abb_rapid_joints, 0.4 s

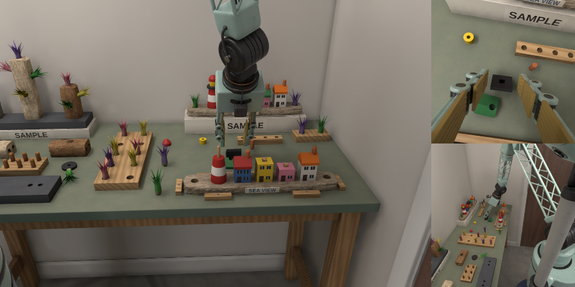R joints 8 44 118 90 21 -139, 802 11 71, 33 32 -89, 70 -72 0, 58. Torso joints 144. Base. Camera 55 -567 544, 67 58 -46, 66 -76 -1
MoveAbsJ [8.3,44.1,118.4,89.7,21.2,-139.1], vmax, fine, tool0;
g_MoveTo 58.5;
Set_torso [144.2];
Set_base [0.0,0.0,0.0];

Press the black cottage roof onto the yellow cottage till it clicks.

MoveAbsJ [8.3,45.0,118.2,90.7,21.4,-140.7], vmax, fine, tool0;
Set_base [-0.1,0.0,0.0];
